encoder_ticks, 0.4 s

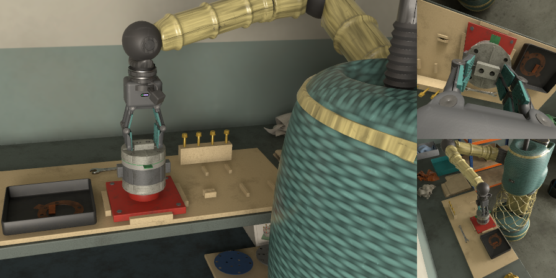R joints 117 30 72 112 109 78 -77, 642 -4 178, 1 0 -100, 46 89 1, 58. Torso joints 552. Base. Camera -247 658 642, 66 -65 -38, -69 -72 3
3374,2393,2862,3324,3294,2932,1174,58,552,0,0,2048

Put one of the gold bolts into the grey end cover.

3382,2394,2868,3322,3303,2939,1172,58,552,0,0,2048
